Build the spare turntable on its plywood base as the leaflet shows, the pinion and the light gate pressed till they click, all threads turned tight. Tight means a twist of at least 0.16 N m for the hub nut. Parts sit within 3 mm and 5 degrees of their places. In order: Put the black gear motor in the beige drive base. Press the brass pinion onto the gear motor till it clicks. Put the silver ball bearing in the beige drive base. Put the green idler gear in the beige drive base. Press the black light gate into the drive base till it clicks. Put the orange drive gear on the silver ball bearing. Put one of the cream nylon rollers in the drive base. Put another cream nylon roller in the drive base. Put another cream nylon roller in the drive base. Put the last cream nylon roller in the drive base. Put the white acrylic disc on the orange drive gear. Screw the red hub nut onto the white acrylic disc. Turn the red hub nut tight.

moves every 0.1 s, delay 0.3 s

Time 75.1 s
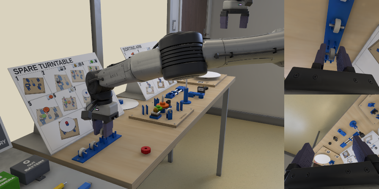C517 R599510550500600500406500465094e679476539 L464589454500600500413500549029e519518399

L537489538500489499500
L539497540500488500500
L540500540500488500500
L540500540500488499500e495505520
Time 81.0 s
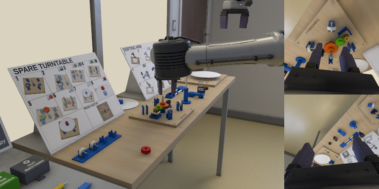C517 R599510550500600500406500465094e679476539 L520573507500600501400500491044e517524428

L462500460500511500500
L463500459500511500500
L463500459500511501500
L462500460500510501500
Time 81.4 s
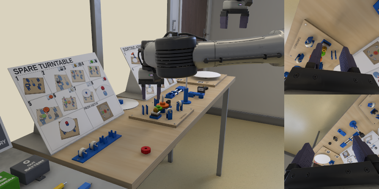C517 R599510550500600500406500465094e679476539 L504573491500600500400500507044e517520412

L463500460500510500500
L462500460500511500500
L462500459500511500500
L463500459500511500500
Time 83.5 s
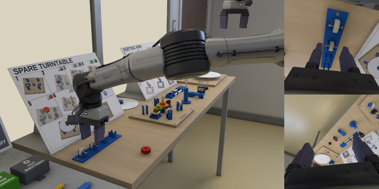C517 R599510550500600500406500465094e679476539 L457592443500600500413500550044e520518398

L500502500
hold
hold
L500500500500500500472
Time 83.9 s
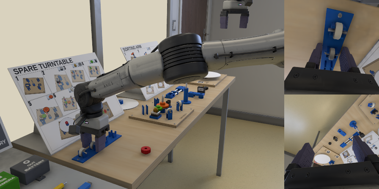C517 R599510550500600500406500465094e679476539 L457599443500600500413500550044e519521400

hold
hold
hold
hold
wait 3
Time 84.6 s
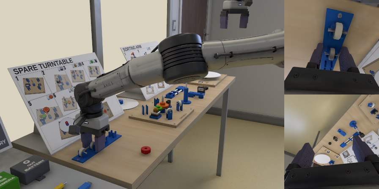C517 R599510550500600500406500465094e679476539 L457599443500600500413500550037e519521400

L500495501
L501482503500499500500
L504469508500497500500
L511464520500494500500
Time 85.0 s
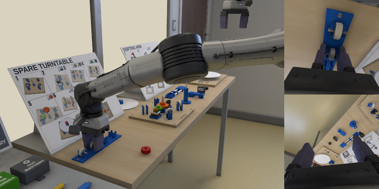C517 R599510550500600500406500465094e679476539 L457599443500600500413500550029e519521400

L518469532500490500500
L524482542500487500500
L526493547500486500500
L527499548500486499500
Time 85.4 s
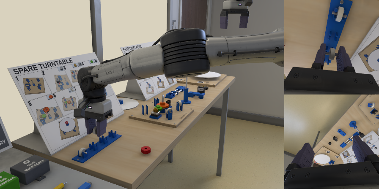C517 R599510549500600500406500465094e679476539 L460586449500600500410500544029e520517397

L527499549500486499500
L527500549500485500500
L527500549500485500500
L527501548500485500500
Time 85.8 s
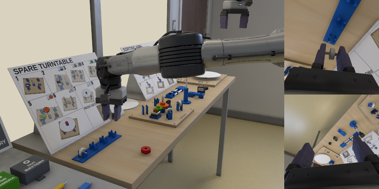C517 R599510550500600500406500465094e679476539 L472583468500600500403500524029e519519402

L527500548500486500500e497508532
L527500548500486500500
L526500548500485500500
L527501548501485500500
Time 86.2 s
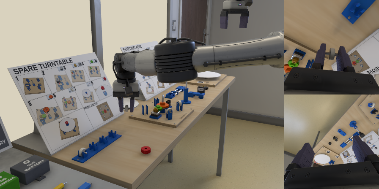C517 R599510550500600500406500465094e679476539 L484583488500600500400500503029e517524413

L525502544501487500500
L518508533500490500500
L511512520500494500500
L505508508500497500500
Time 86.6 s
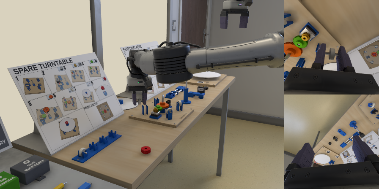C517 R599510550500600500406500465094e679476539 L496583509500600500402500481029e517528428

hold
hold
L499500500
L500501500
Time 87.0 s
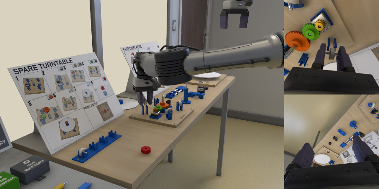C517 R599510550500600500406500465094e679476539 L500586516500600500404500473029e519531437

L500503500
L500505500
L500506501
L500506501
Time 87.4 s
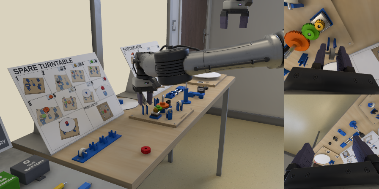C517 R599510550500600500406500465094e679476539 L500586516500600500404500474029e519531437

L500506500
L500506500
L500506500
L500506500
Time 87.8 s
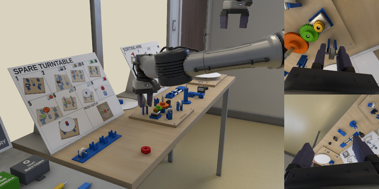C517 R599510550500600500406500465094e679476539 L500589516500600500404500474029e519532437

L500506500
L500506500
L500505500
L500500500
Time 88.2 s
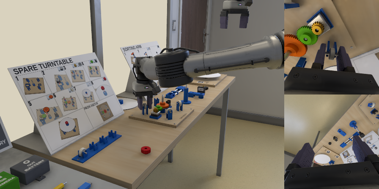C517 R599510550500600500406500465094e679476539 L500591516500600500404500474029e519533438

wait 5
L500500500500500500515
hold
hold
hold
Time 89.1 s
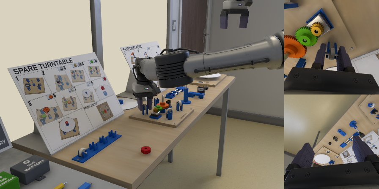C517 R599510550500600500406500465094e679476539 L500592516500600500404500474029e519533438

hold
L499491498
L498478496500501500500
L491471486500504500500
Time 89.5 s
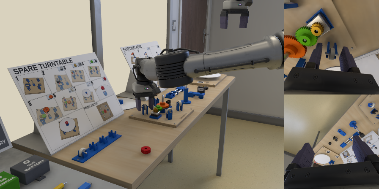C517 R599510550500600500406500465094e679476539 L500592516500600500404500474044e519533438

L484474472500507500500
L479483461500510499500
L476493455500511499500
L475499454500512500500
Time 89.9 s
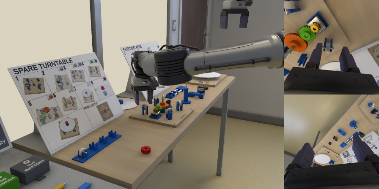C517 R599510550500600500406500465094e679476539 L497583512499600500403499477044e518530435

L475500455500512500500
L475500455500512500500
L474500454500512500500
L474500454500512500500
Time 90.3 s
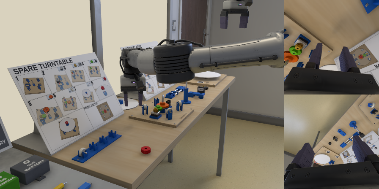C517 R599510550500600500406500465094e679476539 L487580494500600500400500494044e517525420

L475500455499512500500
L475500455500512500500
L475500454500512500500
L475500454500511501500
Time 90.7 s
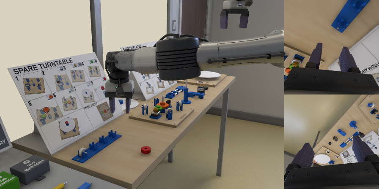C517 R599510550500600500406500465094e679476539 L476580474500600500401500512044e518521407

L475500455500511501500
L475500455500512500500
L475500454499512500500
L476505457500511500500
